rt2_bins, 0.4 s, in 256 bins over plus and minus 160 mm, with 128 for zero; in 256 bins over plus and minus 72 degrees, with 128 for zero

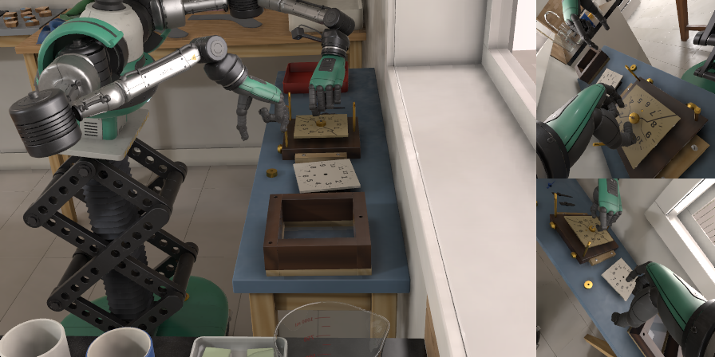R 421 -243 993, 1 0 -100, 91 41 1, 47, tips 15 4 123, 15 89 124, 7 44 74, -10 40 66, -21 39 59. L 537 -11 930, 0 0 -100, 32 95 0, 18, tips 17 -24 106, 17 -70 107, 6 -43 74, -10 -40 66, -21 -39 60. Base. Camera 555 -1508 1552, -9 88 -47, 100 7 -7

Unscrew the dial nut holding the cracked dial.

0 128 128 128 128 128 128 129 128 128 128 128 128 128 128 128 128 128 128 128 128 128 128 128 128 120 128 128 128 206 128 128 128 128 128 128 128 128 128 128 128 128 128 128 128 128 128 128
